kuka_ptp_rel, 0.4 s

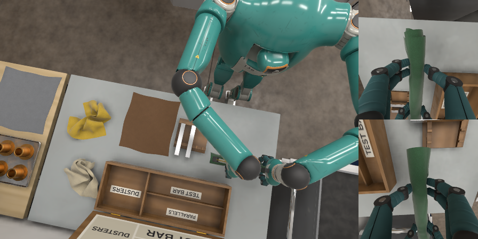R joints 106 37 -82 68 101 -87 -128, 562 -70 988, -1 1 -100, -100 0 1, 23, tips 0 -18 146, 12 23 147, -12 23 148. L joints 103 36 -77 68 -84 91 53, 562 66 987, 0 1 -100, 100 -1 0, 24, tips 0 18 146, 12 -23 147, -12 -23 146. Torso joints 469. Base. Camera 564 -272 1804, -16 -3 -99, -20 98 0

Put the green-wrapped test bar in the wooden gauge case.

R: PTP_REL {A1 0.02, A2 0.02, A3 0.00, A4 0.09, A5 0.00, A6 0.00, A7 0.07}
R: GRIP(8.3)
L: PTP_REL {A1 -0.01, A2 0.07, A3 0.01, A4 0.13, A5 0.00, A6 -0.01, A7 0.06}
L: GRIP(8.4)
SET_base({forward 8.5, left -15.4, turn_left -0.01})
